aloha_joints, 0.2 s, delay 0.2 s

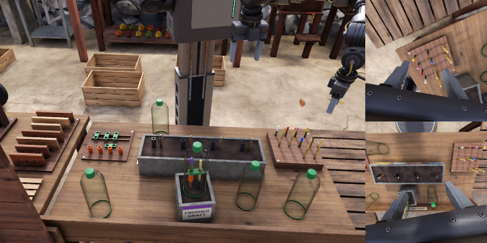R joints 142 -5 -129 105 -34 40 -153, 449 -5 1255, 0 0 -100, 8 100 0, 79. L joints 101 43 -117 93 -70 7 -4, 541 367 1050, 0 -1 -100, 59 -81 0, 70. Torso joints 881. Base. Camera 1250 -445 1689, -75 21 -63, 26 97 2
[1.768, 0.758, -2.046, 1.632, -1.221, 0.125, -0.075, 0.64, 2.480, -0.093, -2.256, 1.833, -0.597, 0.699, -2.675, 0.71, 0.881, 0.000, 0.000, 0.000]

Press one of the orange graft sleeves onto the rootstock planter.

[1.722, 0.675, -2.088, 1.521, -1.155, 0.144, -0.389, 0.21, 2.349, 0.089, -2.266, 2.086, -0.699, 0.419, -2.509, 0.28, 0.881, 0.000, 0.000, 0.000]
